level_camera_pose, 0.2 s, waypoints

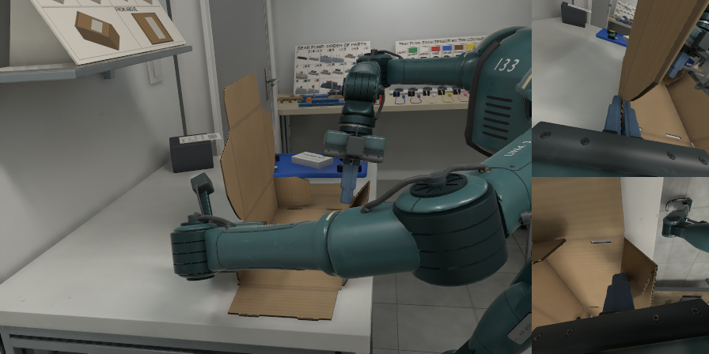R 127 341 886, -21 93 -31, 98 18 -12, 0. L -58 336 744, 22 33 92, 97 -7 -21, 3. Base. Camera 387, -2 31 95, 100 8 0
R532585472479593469598518488000 L485584436522533592597493479003 B500500500

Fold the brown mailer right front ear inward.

R530581474479592467598517487000 L485585436522534591597493479000
